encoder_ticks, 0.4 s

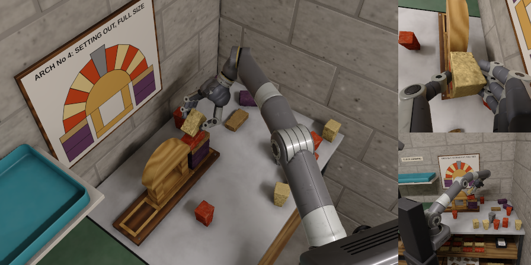R joints 5 58 -2 39 3 111 -69, 788 99 264, -5 61 -79, 92 34 21, 48, tips 0 -37 175, 30 35 178, 0 34 178, -30 34 178. Torso joints 735. Base. Camera -118 476 1376, 59 -25 -77, -40 -92 -1
2103,2708,2028,2492,2080,3309,1268,48,0,-37,175,30,35,178,0,34,178,-30,34,178,735,0,0,2048

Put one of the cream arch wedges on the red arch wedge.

2104,2708,2035,2515,2095,3289,1263,33,0,-16,169,30,23,175,0,23,175,-30,23,176,735,0,0,2048
